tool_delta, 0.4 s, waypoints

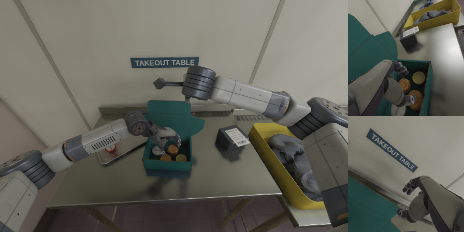R 56 278 478, 3 91 42, 5 -42 91, 46, tips 15 16 124, 24 77 126, 7 77 125, -10 40 66, -22 39 60. L -16 507 378, 14 98 -13, -80 3 -60, 57, tips 15 -10 125, 24 -83 125, 7 -83 125, -10 -40 66, -22 -39 60. Camera 615, 0 64 77, 100 0 0

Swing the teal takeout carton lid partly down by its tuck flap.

R561498503499501500499t500501500i500500500m500500500r500500499l501500499 L452575487493487551499t500500500i500499500m500499500r500500499l500500500
